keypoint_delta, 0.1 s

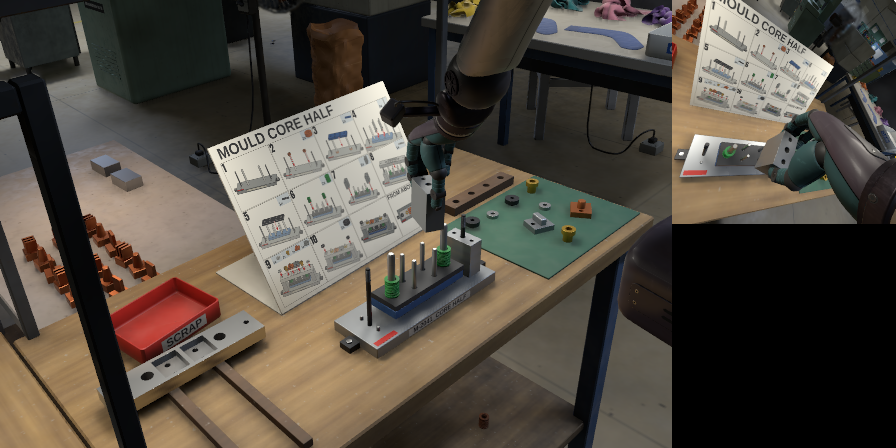R 111 477 905, 1 100 0, -29 0 96, 52, tips 15 15 124, 21 81 125, 4 82 126, -12 74 121, -27 76 109. Base. Camera 702, -3 50 86, 100 6 0

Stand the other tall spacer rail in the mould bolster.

R435503466511500521489500480t504544485i499473494m500485497r499500500l500500500 B500500500
